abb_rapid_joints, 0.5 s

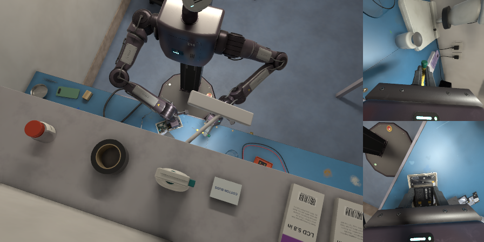R joints 76 11 -107 88 -66 -9 39, 396 20 26, -5 7 -100, 80 59 0, 50. L joints -36 56 4 135 -13 -32 131, 448 225 169, 78 -25 -57, 46 -39 80, 8. Torso joints 747. Base. Camera 782 179 1459, -27 -8 -96, -29 96 0
T_ROB_R: MoveAbsJ [76.1,11.3,-107.3,87.8,-65.9,-9.3,39.2], vmax, fine, tool0;
T_ROB_R: g_MoveTo 49.6;
T_ROB_L: MoveAbsJ [-36.3,56.3,3.5,135.0,-13.3,-31.9,131.2], vmax, fine, tool0;
T_ROB_L: g_MoveTo 7.6;
Set_torso [747.0];
Set_base [0.0,0.0,0.0];

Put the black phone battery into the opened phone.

T_ROB_R: MoveAbsJ [75.9,11.4,-107.4,87.3,-65.7,-8.5,38.3], vmax, fine, tool0;
T_ROB_R: g_MoveTo 47.7;
T_ROB_L: g_MoveTo 0.0;
